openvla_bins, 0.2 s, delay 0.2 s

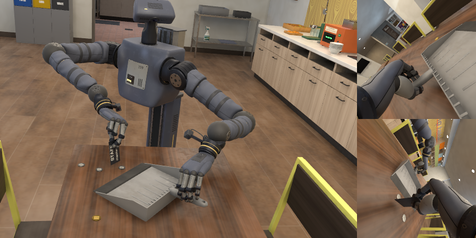R -226 92 1221, -8 97 -23, 86 -5 -51, 0, tips 16 39 124, 25 48 125, 6 50 125, -10 43 56, -22 42 51. L 24 229 1029, -15 99 8, 59 2 81, 19, tips 16 -28 124, 20 -62 125, 4 -61 125, -13 -62 121, -28 -58 109. Camera 661, 11 -91 -39

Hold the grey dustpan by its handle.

128 128 128 128 128 128 0 128 128 128 128 128 128 128 128 128 128 128 128 128 128 128 128 128 128 128 128 128 10 127 128 128 128 128 128 128 128 128 128 128 128 128 128 128
